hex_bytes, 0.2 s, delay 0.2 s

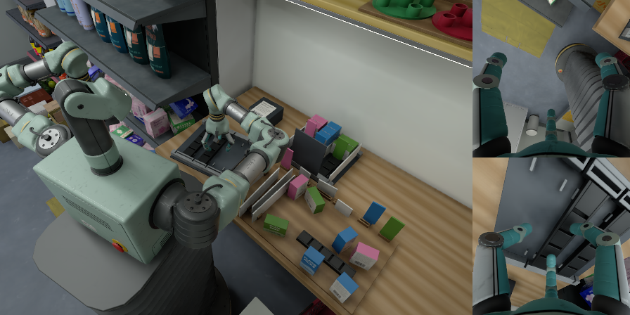R -66 883 841, 0 100 0, -86 0 51, 70, tips 0 -43 147, 37 21 147, -37 21 146. L -505 725 832, 0 100 0, 97 0 22, 142, tips 0 82 147, 71 -41 147, -71 -41 147. Base. Camera 929, 0 75 66, 100 -1 0

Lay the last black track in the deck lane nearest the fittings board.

8DD62378D8037FE6B88238008008008008008008008008008027FC801800800800000800800800800800800800800800800800800
